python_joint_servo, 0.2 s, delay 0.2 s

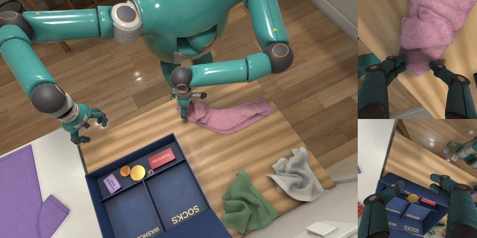R joints 101 121 -68 115 111 -91 -105, 370 -461 189, -1 1 -100, -58 82 1, 52, tips 0 -35 145, 12 34 147, -12 34 147. L joints 113 16 -80 100 -95 86 80, 331 -126 19, -2 1 -100, 88 -47 -2, 48, tips 0 33 145, 12 -31 147, -12 -32 147. Torso joints 385. Base. Camera 719 -216 852, -39 5 -92, 34 94 -9
right.servo_j([1.765, 2.109, -1.192, 2.006, 1.945, -1.581, -1.826])
right.gripper.move(0.052)
right.move_thumb(0.000, -0.035, 0.145)
right.move_index(0.012, 0.034, 0.147)
right.move_middle(-0.012, 0.034, 0.147)
left.servo_j([1.964, 0.280, -1.388, 1.753, -1.652, 1.506, 1.401])
left.gripper.move(0.048)
left.move_thumb(0.000, 0.033, 0.145)
left.move_index(0.012, -0.031, 0.147)
left.move_middle(-0.012, -0.032, 0.147)
torso.move(0.385)
base.move(0.000, 0.000, 0.000)

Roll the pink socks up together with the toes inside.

right.move_middle(-0.012, 0.034, 0.146)
left.servo_j([1.960, 0.278, -1.393, 1.750, -1.658, 1.502, 1.399])
left.gripper.move(0.038)
left.move_thumb(0.000, 0.028, 0.145)
left.move_index(0.012, -0.027, 0.147)
left.move_middle(-0.012, -0.027, 0.147)
